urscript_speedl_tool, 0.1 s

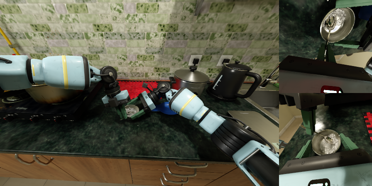R -44 373 359, -85 46 -26, -29 1 96, 91. L -77 358 303, 30 91 -28, 95 -32 -5, 7. Camera 414, 0 58 81, 100 0 0

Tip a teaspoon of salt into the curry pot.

speedl(in_tool([0.000, 0.000, 0.000, 0.00, 0.00, 0.00]), a=5) # right
rq_move(59) # right
speedl(in_tool([-0.004, -0.012, 0.005, 0.46, 0.26, 0.14]), a=5) # left
rq_move(245) # left
